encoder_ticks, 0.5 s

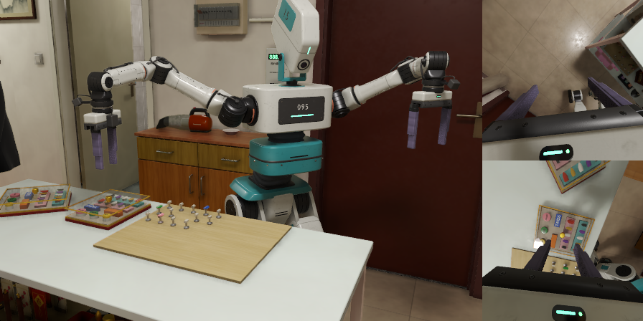R joints 48 136 -69 84 120 -84 87, 81 -706 177, 0 0 -100, -69 72 0, 60. L joints 124 34 -111 75 -63 97 -143, 521 234 243, 0 0 -100, 0 -100 0, 128. Torso joints 288. Base. Camera 1497 -923 538, -87 43 -25, 44 90 0
2597,3598,1262,2998,3412,1093,3041,60,3462,2439,785,2905,1330,3149,425,128,288,0,0,2048

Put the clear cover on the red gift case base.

done
